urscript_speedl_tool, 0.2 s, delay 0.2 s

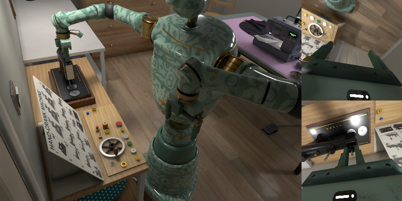R -417 670 1150, -1 100 -1, 45 -1 -89, 20. L 140 558 558, 0 100 0, 64 0 -77, 110. Base. Camera 940, 4 63 77, 100 -7 0

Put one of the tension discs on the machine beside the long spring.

speedl(in_tool([0.000, 0.002, -0.066, 0.00, 0.00, 0.00]), a=5) # right
rq_move(194) # right
speedl(in_tool([0.000, 0.000, 0.000, 0.00, 0.00, 0.00]), a=5) # left
rq_move(0) # left
set_base([0.000, 0.000, 0.00])
